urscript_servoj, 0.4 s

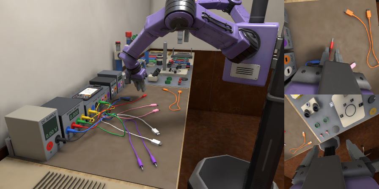R joints 139 39 61 106 94 104 -157, 446 -142 260, 0 0 -100, 0 -100 0, 94. L joints 135 49 20 100 -15 -57 -71, 498 265 58, -1 -46 -89, -100 1 0, 19. Torso joints 638. Base. Camera -35 1086 412, 50 -78 -37, -84 -54 0
servoj([2.4279, 0.6742, 1.0630, 1.8444, 1.6433, 1.8129, -2.7331]) # right
rq_move(1) # right
servoj([2.3511, 0.8522, 0.3478, 1.7464, -0.2548, -0.9993, -1.2389]) # left
rq_move(202) # left
set_torso([0.638])
set_base([0.000, 0.000, 0.0000])

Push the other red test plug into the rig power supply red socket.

servoj([2.4286, 0.6749, 1.0634, 1.8460, 1.6433, 1.8126, -2.7319]) # right
servoj([2.2138, 0.8190, 0.3953, 1.7257, -0.2722, -0.8940, -1.3006]) # left
set_base([0.000, 0.000, -0.0001])
